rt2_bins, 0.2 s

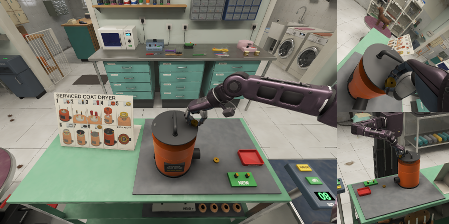R 483 -137 282, 0 -1 -100, 42 91 -1, 20, tips 13 23 104, 20 55 105, 5 55 105, -8 35 47, -18 35 43. Base. Camera 134 -10 653, 75 -6 -66, -8 -100 0

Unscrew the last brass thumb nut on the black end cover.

0 128 129 128 127 128 213 238 127 118 132 129 134 130 128 134 130 128 128 128 128 128 128 128 128 128
